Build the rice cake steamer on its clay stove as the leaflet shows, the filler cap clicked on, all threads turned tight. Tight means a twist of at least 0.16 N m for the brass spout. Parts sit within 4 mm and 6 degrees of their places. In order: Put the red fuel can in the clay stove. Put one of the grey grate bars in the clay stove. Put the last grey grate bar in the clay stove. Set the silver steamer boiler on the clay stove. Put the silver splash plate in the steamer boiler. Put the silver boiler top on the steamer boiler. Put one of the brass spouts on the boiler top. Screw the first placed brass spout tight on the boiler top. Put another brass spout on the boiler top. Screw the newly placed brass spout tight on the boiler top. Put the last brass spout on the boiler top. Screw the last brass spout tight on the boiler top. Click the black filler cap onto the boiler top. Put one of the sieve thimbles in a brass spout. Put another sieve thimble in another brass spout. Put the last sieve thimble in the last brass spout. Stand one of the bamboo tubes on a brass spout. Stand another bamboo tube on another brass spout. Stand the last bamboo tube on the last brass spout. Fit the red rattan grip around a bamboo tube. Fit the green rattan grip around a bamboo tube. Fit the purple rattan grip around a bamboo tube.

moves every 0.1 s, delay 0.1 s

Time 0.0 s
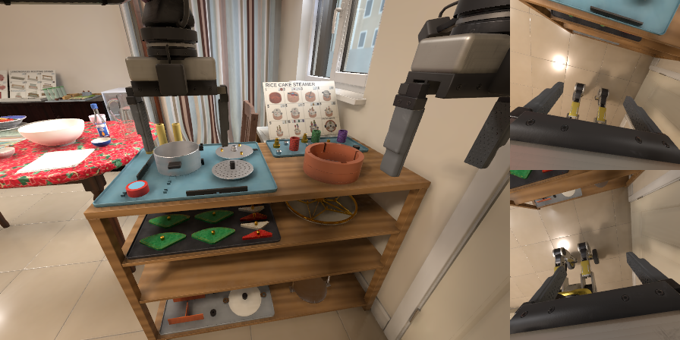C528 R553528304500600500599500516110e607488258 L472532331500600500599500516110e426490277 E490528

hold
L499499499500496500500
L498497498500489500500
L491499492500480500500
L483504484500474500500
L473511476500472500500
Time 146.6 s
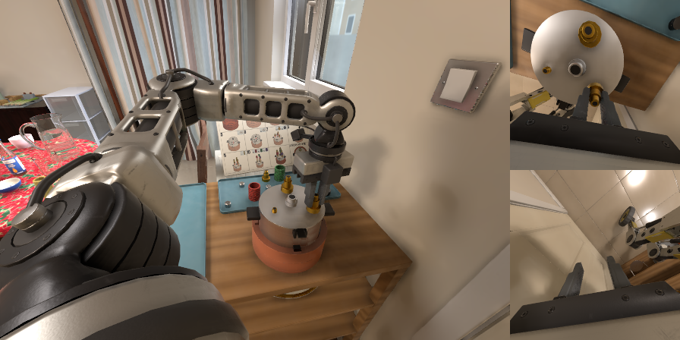C533 R595576164500600500403500524044e547530111 L535582341500600500600500506020e463525349 E555533

L500500500499559500500e500500500
L500500500500559500500
L500500500500559500500
L500500500500559500500e501500500
L500500500500555500500
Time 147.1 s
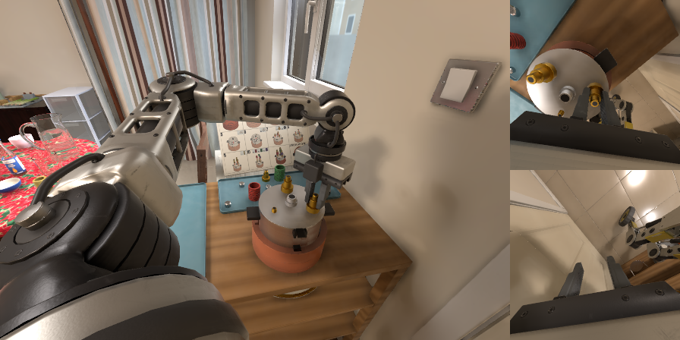C533 R595576164500600500403500524044e547530111 L535581341500600500560500420020e463525349 E555533

L500500500500535500500
L499500500500513500500
hold
hold
L500500500500500500520
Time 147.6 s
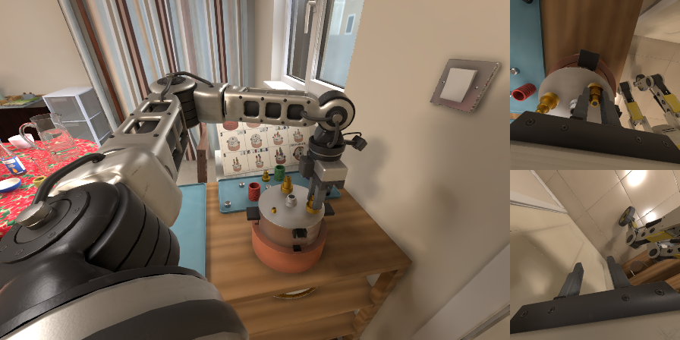C533 R595576164500600500403500524044e547530111 L535582341500600500512500401020e463525349 E555533

hold
hold
hold
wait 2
L500500500500496500500
L500500500499476500500
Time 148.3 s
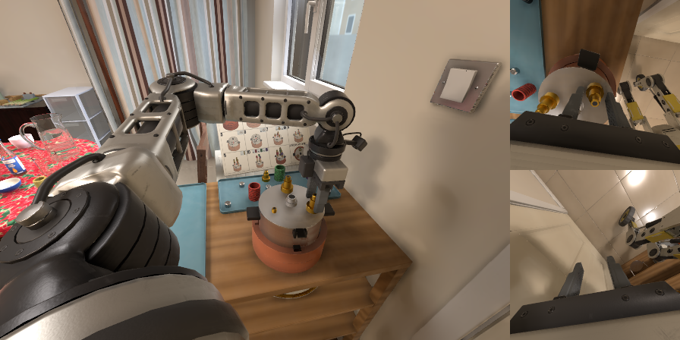C533 R595576164500600500403500524044e547530111 L535582341500600500512500401040e463525349 E555533

L500499500499454500500
L499499500500443500500e499496499
L500500500500441500500
L500500500500441500500
L500500500500441501500
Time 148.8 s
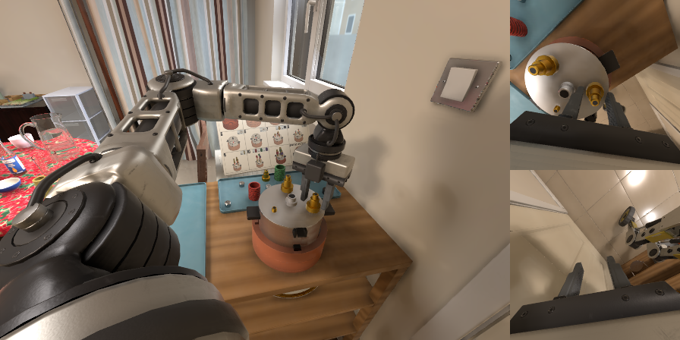C533 R595576164500600500403500524044e547530111 L535581341500600499585499447040e463524349 E555533

L500500500500441501500e501497500
L500500500500441500500
L500500500500441500500
L500500500500441500500
L500500500500441500500e501495499
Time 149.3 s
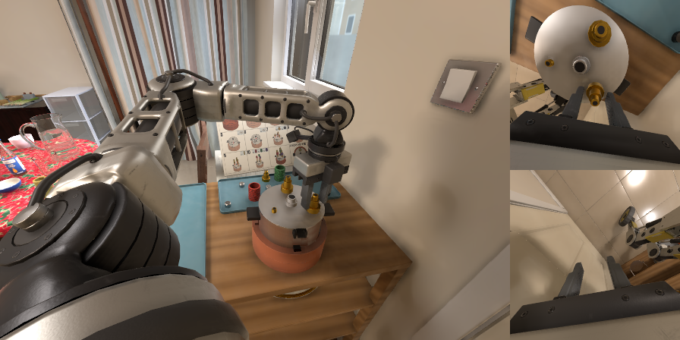C533 R595576164500600500403500524044e547530111 L535581341500600499580500560040e463524349 E555533

L500500500500441501500
L500499500500441500500
L500500500500441500500
L500500500500441500500
L500500500500441501500e502495499
